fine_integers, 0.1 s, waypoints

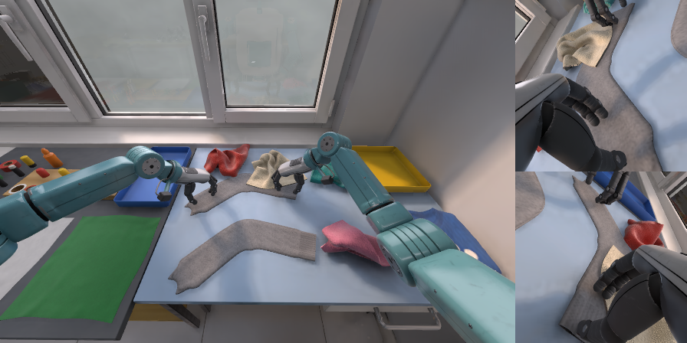R 651 -102 734, 0 0 -100, 34 94 0, 42, tips 15 18 124, 21 75 125, 4 76 125. L 617 182 735, 0 0 -100, -64 77 0, 48, tips 15 -16 124, 21 -78 125, 4 -78 125. Base. Head 0 43. Camera 217 0 1220, 73 0 -68, 0 -100 0
65140,-10219,73417,-5409,-30913,28,4178,1537,1840,12423,2103,7484,12535,419,7552,12504,61663,18170,73513,10676,-29541,-41,4764,1525,-1562,12419,2110,-7833,12532,415,-7819,12508,0,0,0,13,7488

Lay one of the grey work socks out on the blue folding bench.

65152,-10234,73013,-5527,-30918,43,4194,1550,1828,12423,2104,7497,12536,414,7630,12510,61666,18178,73111,10688,-29539,-37,4803,1536,-1537,12419,2106,-7868,12533,418,-7838,12513,-19,6,1,-86,7497
